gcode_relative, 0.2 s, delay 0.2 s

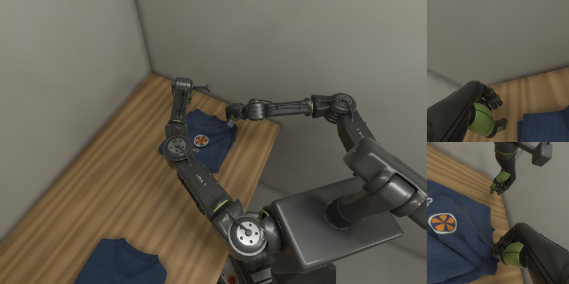R 542 61 104, 0 -1 -100, 96 28 0, 0, tips 13 49 124, 22 50 126, 2 47 125, -12 47 121, -28 49 110. L 722 211 109, 0 0 -100, -97 25 0, 25, tips 15 -27 125, 21 -67 126, 4 -67 125, -13 -68 122, -28 -70 109. Base. Camera -4 356 984, 46 -19 -87, -28 -96 5

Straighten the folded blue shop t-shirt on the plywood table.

T1 G91 G1 X5.0 Y-4.5 Z-0.2 A-0.1 B0.1 C0.5 S0.1
